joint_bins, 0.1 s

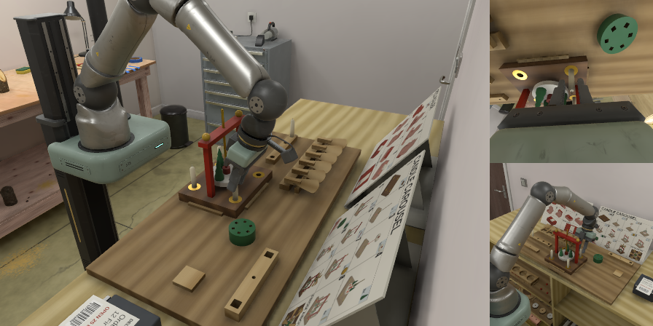R joints 5 40 -4 86 1 74 -10, 542 -76 942, -35 3 -94, 0 -100 -3, 24. Torso joints 518. Base. Camera 903 -687 1381, -42 77 -48, 88 48 -1

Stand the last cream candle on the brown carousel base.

126 123 129 127 128 133 131 56 128 128 128 128
